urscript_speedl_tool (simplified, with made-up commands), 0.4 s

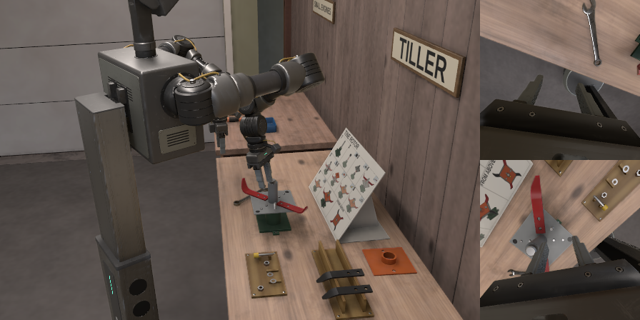R 60 772 1484, 18 98 -10, -51 0 -86, 46. L -111 787 1839, 0 100 0, 22 0 -98, 64. Base. Camera 1808, -2 42 91, 100 4 0

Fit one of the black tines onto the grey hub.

right: speedl(in_tool([0.204, 0.162, 0.097, 0.09, -0.01, -0.46]), a=5)
right: rq_move(147)
left: speedl(in_tool([0.000, 0.000, 0.000, 0.00, 0.00, 0.00]), a=5)
left: rq_move(106)
set_base([0.000, 0.000, 0.000])
